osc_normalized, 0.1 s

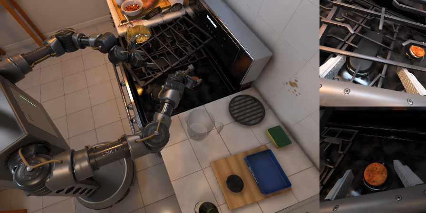R 841 -218 964, 80 9 -59, 11 -99 0, 88. L 735 36 1005, 78 -14 -61, -16 -99 3, 110. Base. Camera 340 -590 1767, 26 40 -88, 74 -67 -9

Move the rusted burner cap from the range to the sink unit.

[0.009, 0.000, -0.029, 0.000, 0.000, 0.000, -0.60, 0.001, -0.001, 0.002, 0.000, 0.000, 0.000, -1.00, 0.000, 0.000, 0.000]
